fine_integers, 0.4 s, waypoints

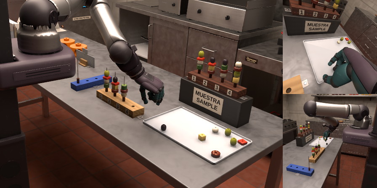R 416 -147 96, 14 16 -98, 75 -66 -1, 17, tips 15 25 125, 15 69 126, 6 44 74, -10 40 66, -21 39 60. Base. Camera -319 -1090 657, 54 74 -41, 82 -57 5
41583,-14714,9597,-27659,-12472,-2921,1661,1525,2487,12455,1481,6937,12592,640,4359,7404,-953,4000,6551,-2099,3914,5978,0,0,0

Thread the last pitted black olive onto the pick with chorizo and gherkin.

42269,-21463,6343,-29920,-7074,-3124,1588,1510,2416,12456,1468,6902,12585,634,4380,7417,-956,4005,6566,-2141,3974,5917,-5,6,0
